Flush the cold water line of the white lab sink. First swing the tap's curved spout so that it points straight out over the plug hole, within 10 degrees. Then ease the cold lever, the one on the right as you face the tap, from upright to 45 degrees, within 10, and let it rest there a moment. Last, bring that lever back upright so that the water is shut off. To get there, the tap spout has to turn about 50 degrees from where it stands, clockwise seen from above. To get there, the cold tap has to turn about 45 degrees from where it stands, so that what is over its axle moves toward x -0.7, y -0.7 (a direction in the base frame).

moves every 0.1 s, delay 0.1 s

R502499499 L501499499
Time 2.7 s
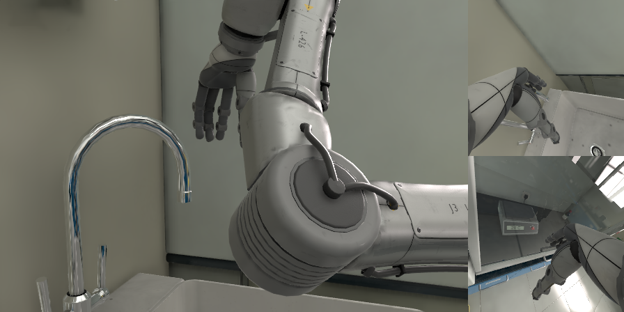C508 R668497522500600500455500589104t509490633i525612635m507613635r489613631e759482507 L502517432500600500545500411103t509510633i525388635m506387635r489387631e518525344

L500498502500500501500t501496501i500504501m500504500r500504500
L498498505499501502500t501493501i500507501m500507500r500507500
R501500500 L494496512499501505500t501491500i500509500m500510500r500510500
L489495519498502509500t502491500i500509500m500510500r500510500
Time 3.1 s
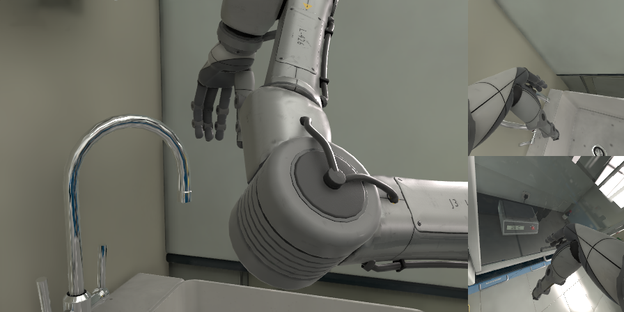C508 R668497522500600500455500589104t509490633i525612635m507613635r489613631e759482507 L500516435497600499544500410091t510502634i525396636m506395635r489394631e518522344

L483493523497503513500t502490500i500510500m500510500r500510500
L479492524497504516500t502490500i500510500m500510500r500510500
L477492520497504517500t502490500i500510500m500511500r500510500
L477494514497504516500t502490500i500509500m500511500r500511500
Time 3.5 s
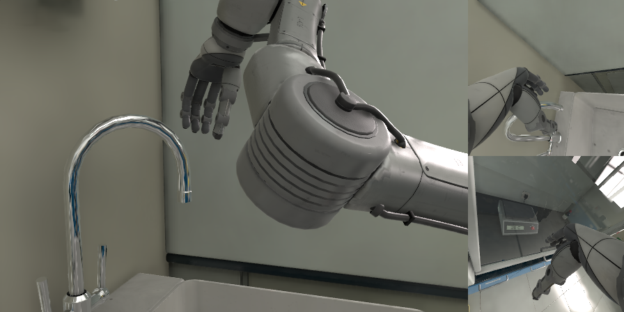C508 R668497522500600500455500589104t509490633i525612635m507613635r489613631e759482507 L491514444477597494540504408065t512490634i525409636m506409635r489408631e521507346

L477496507498504516500t502490500i500510500m500511500r500511500
L477499500498504515500t501491500i500506500m500505500r500505500
L477505495498503512500t500498500i500505500m500505500r500505500
L478510491499502509500t500498500i500504500
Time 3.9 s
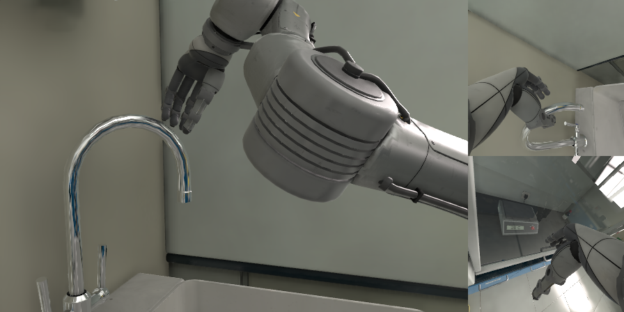C508 R668497522500600500455500589104t509490633i525612635m507613635r489613631e759482507 L480513445458590492534507406045t514479634i525418636m506419635r489418631e521507347

L482512491499501505500t500498500m500501500
L489511494t501489498i500507498m500503499
L496506498500500501500t500498500i500500499m500501500
Li500498500
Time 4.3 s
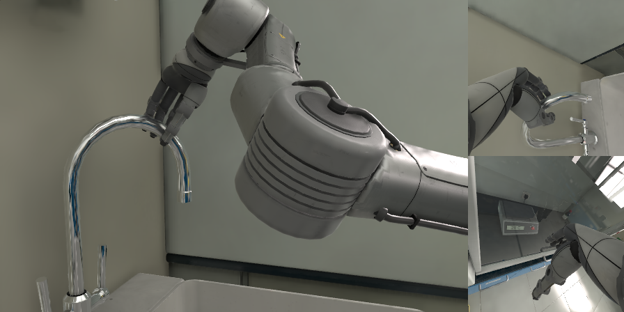C508 R668497522500600500455500589104t509490633i525612635m507613635r489613631e759482507 L474518443454588491532508406034t515473633i525424635m506422635r489420631e519513346

Lt499504501
hold
L501499499
hold
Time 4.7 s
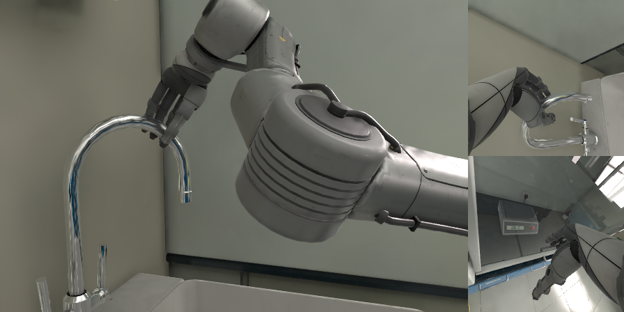C508 R668497522500600500455500589104t509490633i525612635m507613635r489613631e759482507 L474518443454588492532508406039t514477634i525421635m506421635r489420631e519513346

hold
L502498498
hold
L502498499
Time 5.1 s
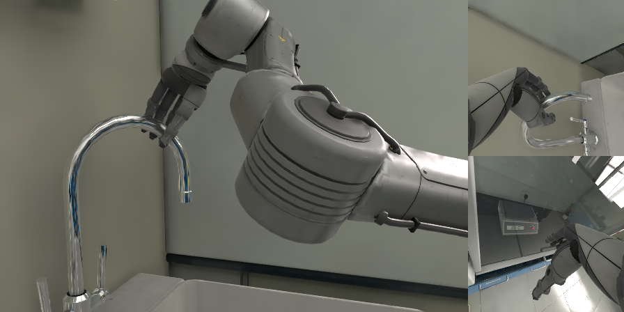C508 R668497522500600500455500589104t509490633i525612635m507613635r489613631e759482507 L474518443454588492532508406039t514477634i525421635m506421635r489420631e519514345

hold
hold
L503499496500501500500
L506499493500502500500
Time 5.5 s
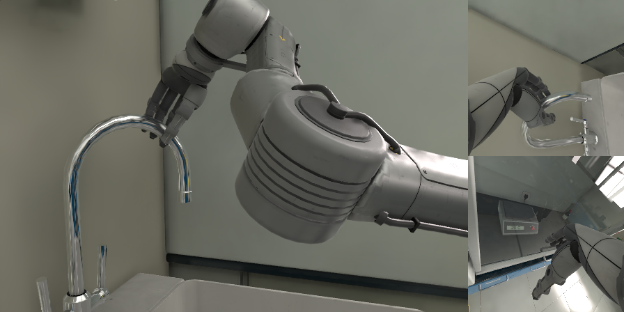C508 R668497522500600500455500589104t509490633i525612635m507613635r489613631e759482507 L474518442454588492532508406039t514477634i525421635m506421635r489420631e519514345

L508499487500504500500
L510498481500505500500
L512498473500507500500
L512499466500509500500i500502500e501536490
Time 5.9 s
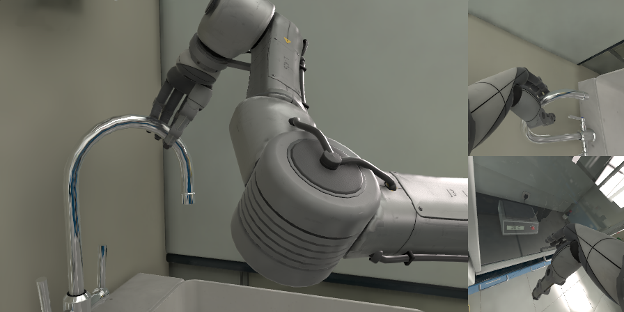C508 R668497522500600500455500589104t509490633i525612635m507613635r489613631e759482507 L478518435453588496525509403040t514477634i525420635m506421635r489420631e518527343

L510499461499510500500e502535491
L507499459499511500500i500503500e503533493
L503498461499511500500
L499499462499510499500i500501500
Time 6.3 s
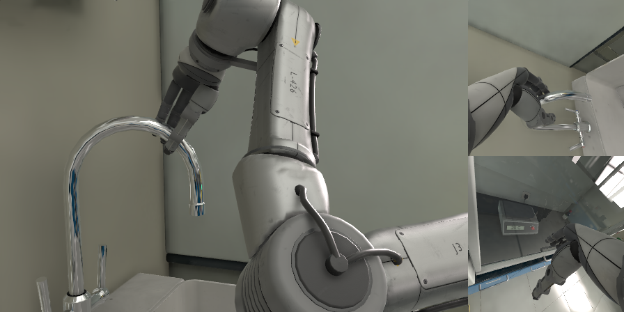C508 R668497522500600500455500589104t509490633i525612635m507613635r489613631e759482507 L480518420452588504509509401039t514477634i525422636m506421635r489419632e519542340

L497498468499509499500i500499500r500502500
L496499474499507499500r500503500
L497498483499505500500
L498498489r500503499
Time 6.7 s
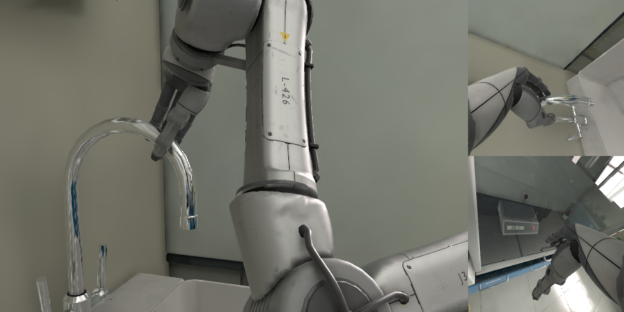C508 R668497522500600500455500589104t509490633i525612635m507613635r489613631e759482507 L478518409453588509498509400040t514477634i525421636m506421635r489420632e520547339

L500498495499501500500
hold
hold
Lr499501500
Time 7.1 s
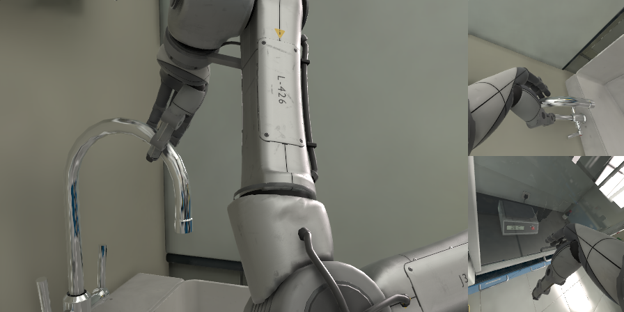C508 R668497522500600500455500589104t509490633i525612635m507613635r489613631e759482507 L478518408454588508497508400040t514477634i525421636m506421635r489421631e520547339

hold
hold
hold
hold
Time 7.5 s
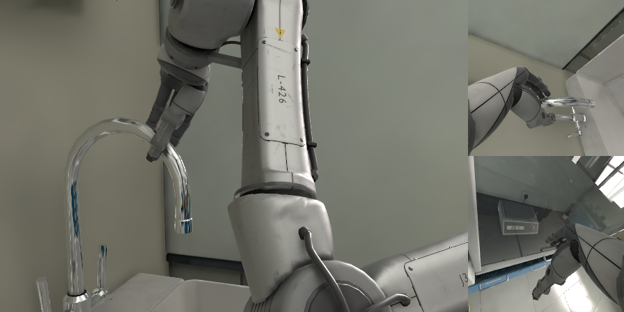C508 R668497522500600500455500589104t509490633i525612635m507613635r489613631e759482507 L478518408454588508497508400040t514477634i525421636m506421635r488421631e520547339

L505495501r500501500
L508490503
L512481504r501501500e501479494
L515476507r501500500e502473492
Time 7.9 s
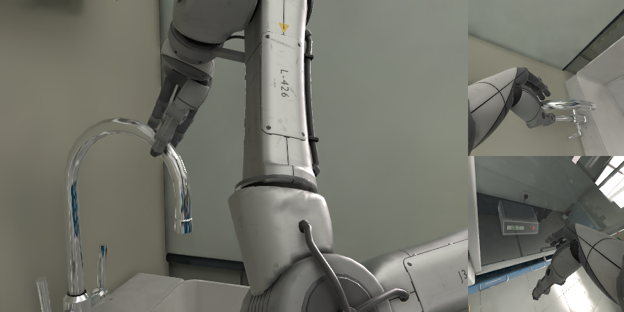C508 R668497522500600500455500589104t509490633i525612635m507613635r489613631e759482507 L480514409454588508497508400040t514477634i525421636m506421635r488422631e520543338

L518478519501498502500r500499500e501472496
L516486533501497504500e498477503
L509505542501496507500e498487504
L501524544501495509500e497502505
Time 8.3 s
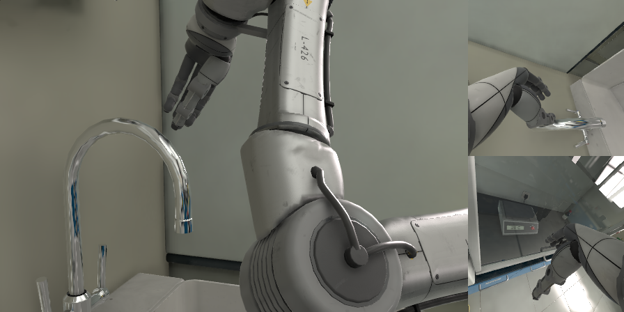C508 R668497522500600500455500589104t509490633i525612635m507613635r489613631e759482507 L486509421449586506501508400040t514477634i525421636m506421635r488421631e520533338

L495537541501494511500
L492541537500493512500
L490545533499492514500
L490546529499492516500
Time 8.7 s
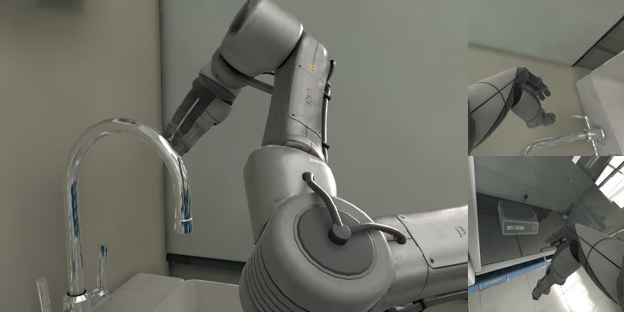C508 R668497522500600500455500589104t509490633i525612635m507613635r489613631e759481507 L481526437435576498511507401040t514477634i525421636m506421635r488421631e520534339

L489546525499492517500
L488546520498491517500
L486543515497491517500
L485540510497491517500
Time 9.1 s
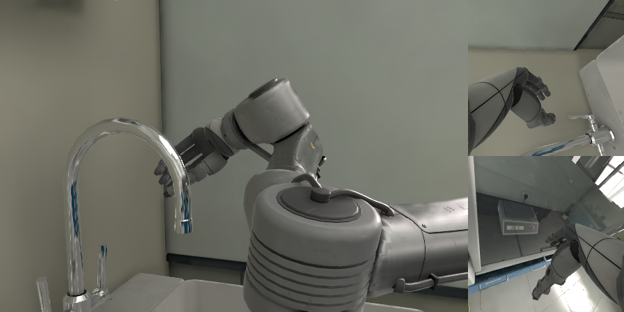C508 R668497522500600500455500589104t509490633i525612635m507613635r489613631e759481507 L475544445420559486523507403040t514477634i525421636m506421635r488421631e519529341

L482537504497490517500
L479534500497490516500
L474531496497490516500
L472529492496491515500
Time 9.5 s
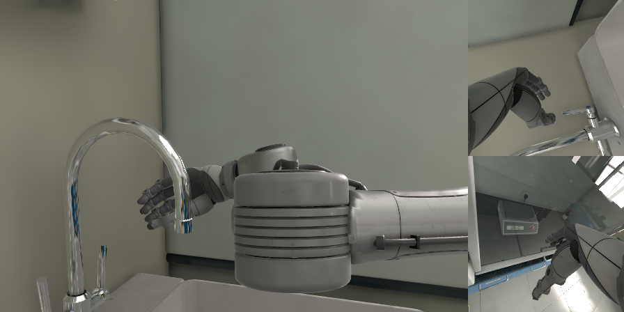C508 R668497522500600500455500589104t509490633i525612635m507613635r489613631e759481507 L465557445412538470535509407040t514477634i525421636m506421635r488421631e515533349

L470525488496492514500
L470519486497492512500
L472513486498494509500
L476509488498496507500
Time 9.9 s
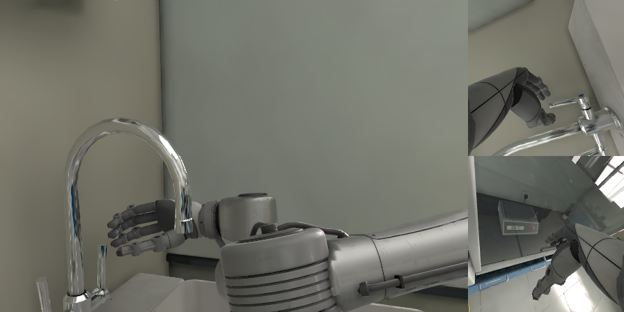C508 R668497522500600500455500589104t509490633i525612635m507613635r489613631e759481507 L452565440411522459544512411040t514477634i525421636m506421635r488421631e515545351

L483505490499498504500
L489502493500499502500
L495499496
hold
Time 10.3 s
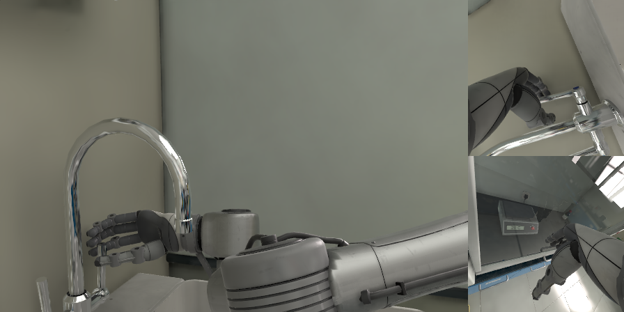C508 R668497522500600500455500589104t509490633i525612635m507613635r489613631e759481507 L446567437411518457545513412040t514477634i525421636m506421635r488421631e515546351

hold
hold
L503499498e499498502
L504500496e500495498
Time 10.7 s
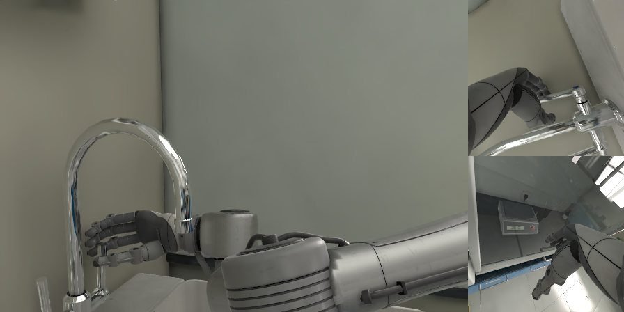C508 R668497522500600500455500589104t509490633i525612635m507613635r489613631e759482507 L447567437411518457545513412040t514477634i525421636m506421635r488421631e515545351

R502499499 L507500493
L511500490500499501500
L514501490
L516502492500500501500
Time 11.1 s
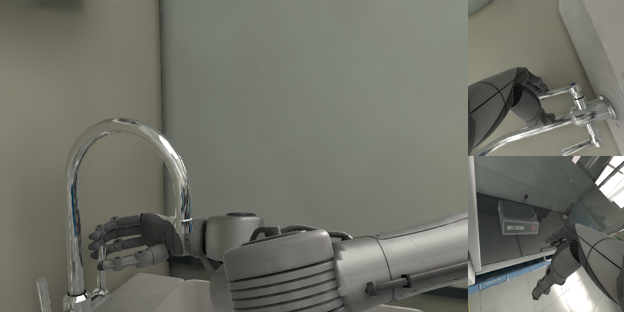C508 R668497522500600500455500589104t509490633i525612635m507613635r489613631e759482507 L450568433412517457546514412043t514477634i525416636m506419636r488421631e516543348

L518504493500500501500i500506499
L519506493500500501500i500508499
L517509494500500501500i500510499
L514510495500500501500i500512499
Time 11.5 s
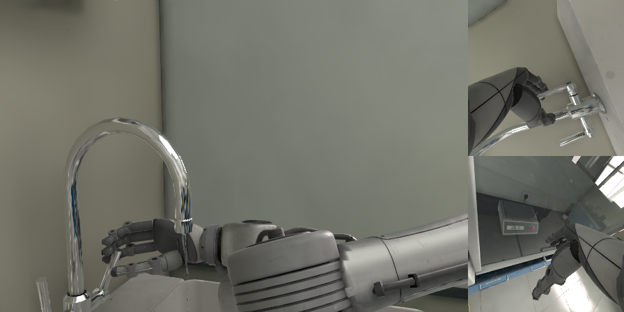C508 R668497522500600500455500589104t509490633i525612635m507613635r489613631e759482507 L456570431411516457545515412043t514477634i524415636m506421635r488421631e517543346

L511509496i500513498
L507506497i500513498
L504504497499500500500i501512498
Li501512498
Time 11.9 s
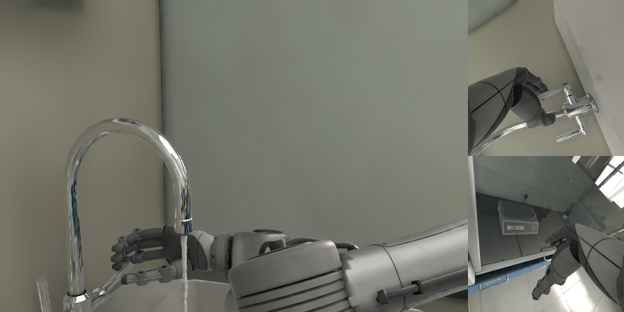C508 R668497522500600500455500589104t509490633i525612635m507613635r489613631e759482507 L459572431411515457545516412041t514477634i524419635m506421635r488421631e517545345

hold
Li500512498
hold
hold
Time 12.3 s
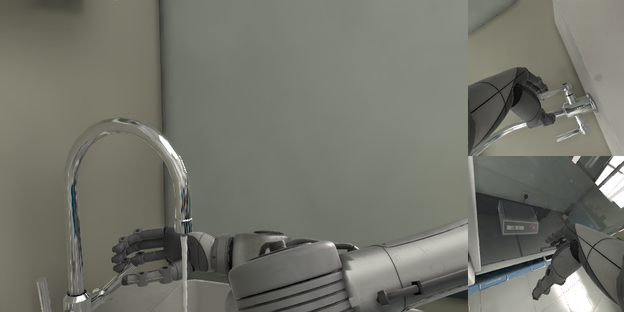C508 R668497522500600500455500589104t509490633i525612635m507613635r489613631e759482507 L459572431411515457545516412040t514477634i525421635m506421635r488421631e517545345

hold
L501501500
L501500503
L501499508
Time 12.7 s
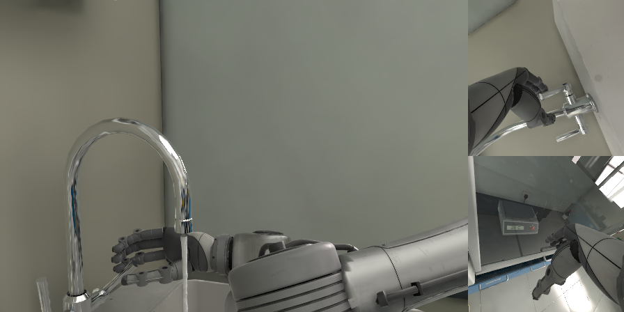C508 R668497522500600500455500589104t509490633i525612635m507613635r489613631e759482507 L459572431411515457545516412039t514477634i525424635m506421635r488421631e517546346

L503498512
L509497513i500504499
L516497511i500502500
L519499506500500500500i500499501
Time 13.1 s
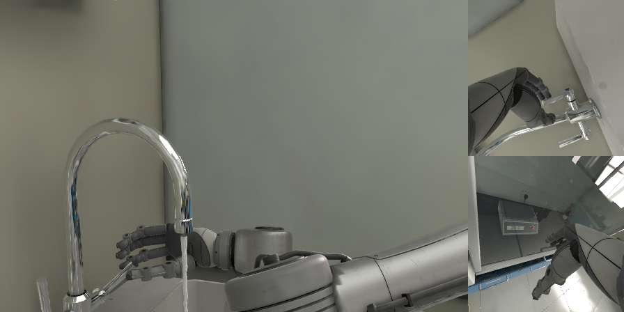C508 R668497522500600500455500589104t509490633i525612635m507613635r489613631e759482507 L462571436411515457545515412035t514477634i525430634m506421635r488421631e516551350

L520503501i500493501
L519507496i500493501e501507502
L518509493e502506499
L515510490i500498500e503505496
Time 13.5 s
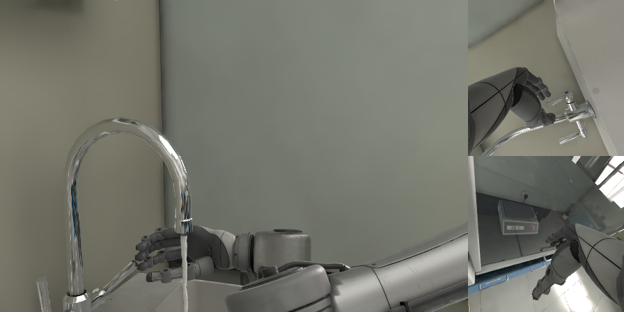C508 R668497522500600500455500589104t509490633i525612635m507613635r489613631e759482507 L469574435411515457545515412039t514477634i525422635m506421635r488421631e517553350

L513510488i500499500e503503494
L509510485
L506509484
L501507483
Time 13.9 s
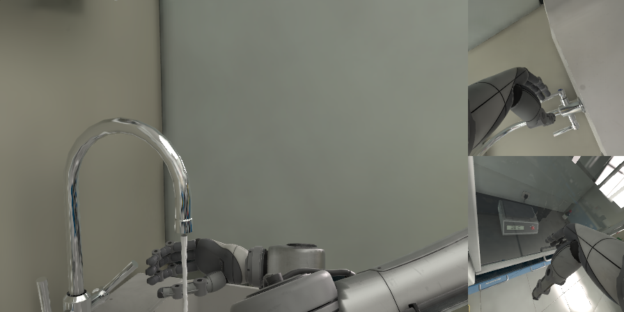C508 R668497522500600500455500589104t509490633i525612635m507613635r489613631e759482507 L473579430411515457545515412039t514477634i525422635m506421635r488421631e518553346

L497505485
L493502489
L490500493
L488498499
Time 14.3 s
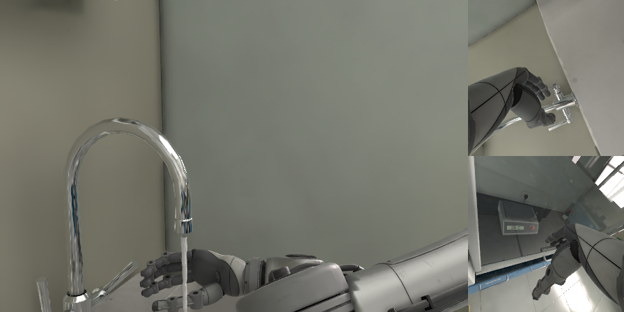C508 R668497522500600500455500589104t509490633i525612635m507613635r489613631e759482507 L470580425411515457545515412039t514477634i525422635m506421635r488421631e519549342

L487497503
L486494506500500499500
L485491506
L483490506r500495501
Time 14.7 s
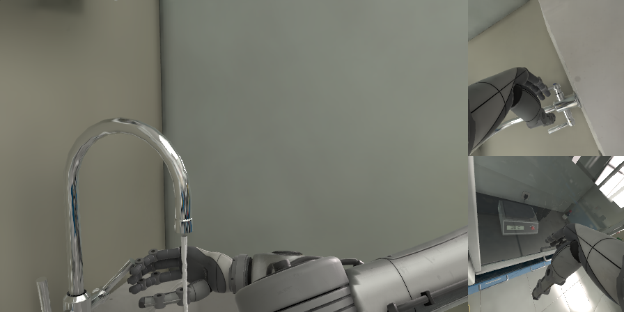C508 R668497522500600500455500589104t509490633i525612635m507613635r489613631e759482507 L465578427411515457545515412039t514477634i525422635m506421635r488426630e518548343

L481491505499499498500r501492501
L481492505r501491501e496491506
L482492505499500498500r500491501
L484494505r500492501
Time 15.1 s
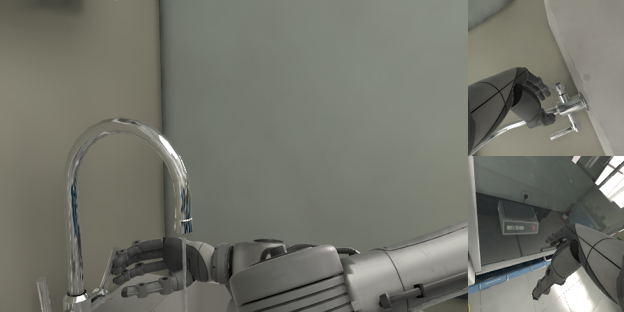C508 R668497522500600500455500589104t509490633i525612635m507613635r489613631e759482507 L458576429411516457546514412039t514477634i525422635m506423635r489422631e517545345

L485496504500500498500
L488498502m500496501
L491499501
Lm500493502r499501500
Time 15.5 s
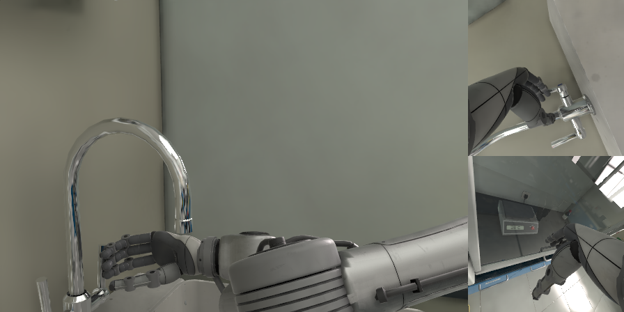C508 R669497522500600500455500589104t509490633i525612635m507613635r489613631e759482507 L454575431411517457545513412036t514477634i525422635m506427634r489418631e517545346

Lm500491502
Li500499500m500489503
Lm500488503r500500501
Lt500501500i500498500m500486503
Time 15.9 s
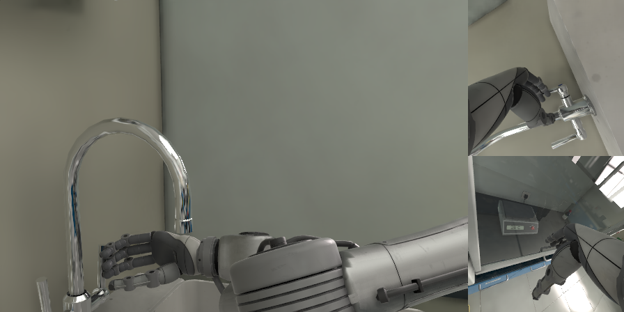C508 R668497522500600500455500589104t509490633i525612635m507613635r489613631e759482507 L454575431411517458544513411036t514477634i525422635m506427634r488419632e517545346

L499500499t499504500i500494501m500481503r500496500
L504499499t499507500i500489500m500476502r500492499
L513498498t499509500i500485500m500473501r500491499
L522497497i500487499m500476500
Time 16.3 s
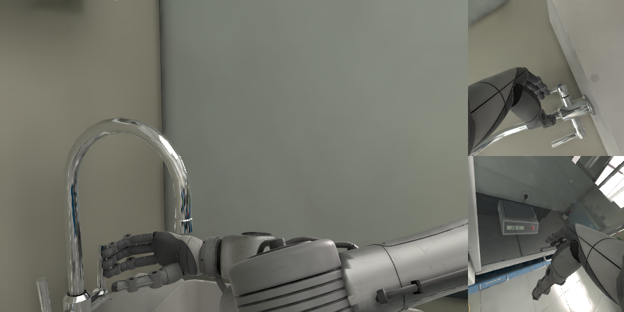C508 R668497522500600500455500589104t509490633i525612635m507613635r489613631e759482507 L456575431411517457545513412057t513484634i525411635m506411635r488412631e517545346

L533495495500499500500i500497500m500483499r500498500
L541492493i500503500m500504500
L545490491i500504500m500513500
L543490490m500513500e501501499
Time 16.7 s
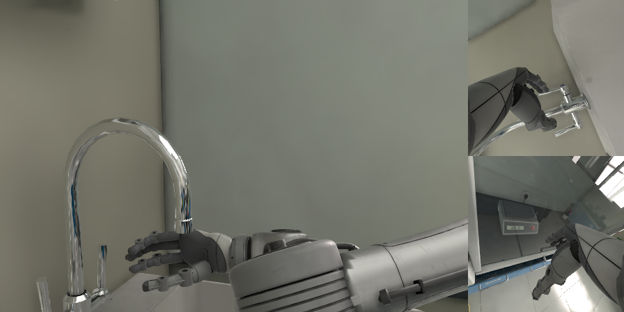C508 R668497522500600500455500589104t509490633i525612635m507613635r489613631e759482507 L471572429411518457545513412065t512488634i525409635m506403635r488410631e518544344

L537491491i500501500m500507500
L529491492
L520494494
L513496496
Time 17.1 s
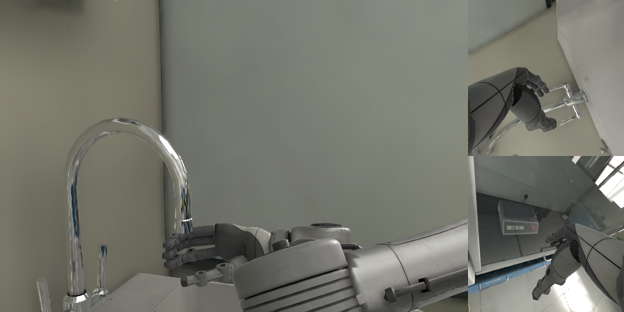C508 R668497522500600500455500589104t509490633i525612635m507613635r489613631e759482507 L484569426411518457545513412061t512488634i525410635m506410635r488410631e518544343

L507498498
hold
L501499499
hold
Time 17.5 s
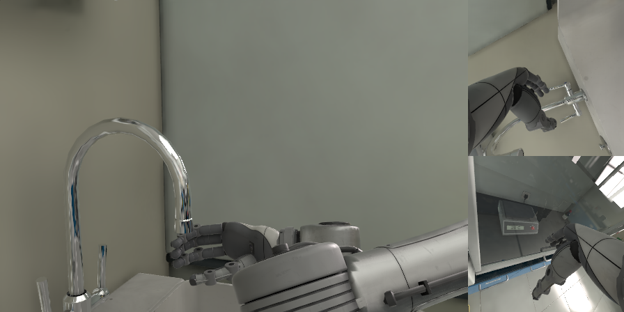C508 R668497522500600500455500589104t509490633i525612635m507613635r489613631e759482507 L485569425412518457546513412061t512488634i525410635m506410635r488410631e518545343

hold
hold
hold
hold
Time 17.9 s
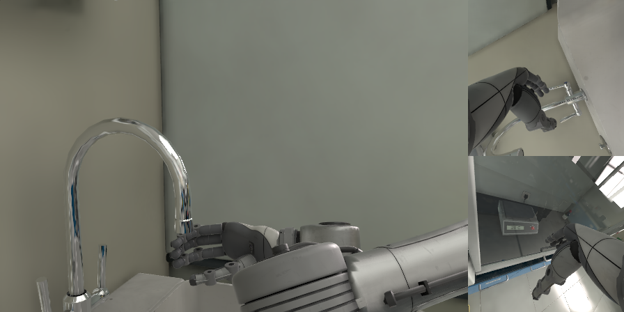C508 R668497522500600500455500589104t509490633i525612635m507613635r489613631e759482507 L485569425412517457546513412061t512488634i525410635m506410635r488410631e518545343

hold
hold
hold
hold
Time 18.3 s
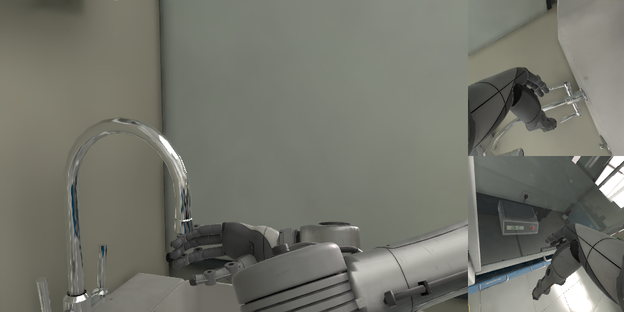C508 R668497522500600500455500589104t509490633i525612635m507613635r489613631e759482507 L485569425412518457546513412061t512488634i525410635m506410635r488410631e518545343

hold
hold
hold
hold
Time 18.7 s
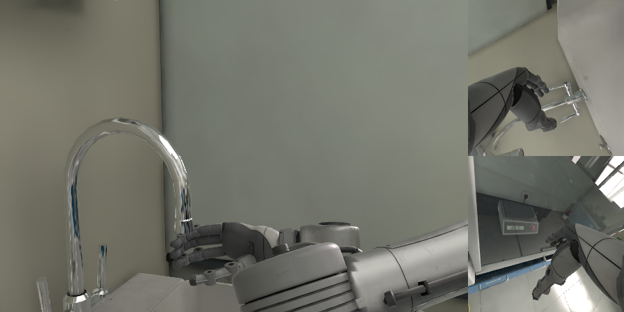C508 R668497522500600500455500589104t509490633i525612635m507613635r489613631e759482507 L485569425412518457546513412061t512488634i525410635m506410635r488410631e518545343

hold
hold
hold
hold
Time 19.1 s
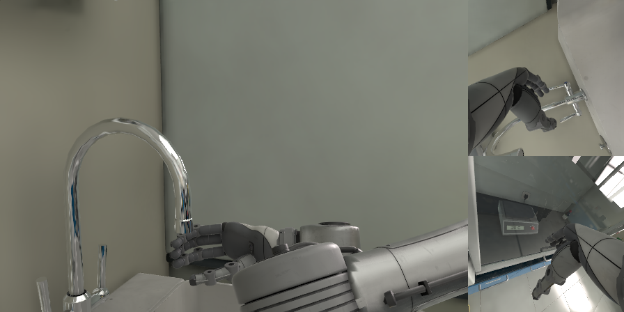C508 R668497522500600500455500589104t509490633i525612635m507613635r489613631e759482507 L485569425412517457546513412061t512488634i525410635m506410635r488410631e518545343

hold
